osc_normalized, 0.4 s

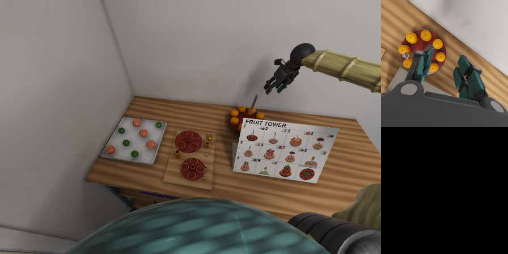R 735 -613 289, 32 -3 -95, -7 -100 1, 54. Base. Head -13 50. Camera 126 -18 818, 63 -14 -76, -22 -98 0

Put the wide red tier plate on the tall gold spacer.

[-0.038, 0.460, 0.227, -0.022, -0.067, -0.083, 0.03, 0.000, 0.000, 0.000, 0.000, 0.000]
